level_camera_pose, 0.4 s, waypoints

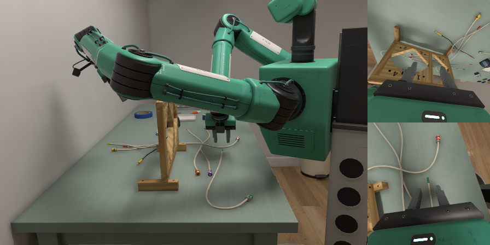R 132 377 1162, 9 88 47, 98 0 -18, 38. L -214 165 1048, 42 90 13, -14 -8 99, 61. Base. Camera 1243, -1 25 97, 100 5 0
R533594541509588547598500482038 L447541512542590513486492599061 B500500500

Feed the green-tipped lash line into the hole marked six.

R533601541509588547598499482038 L446548515547587514492488599061
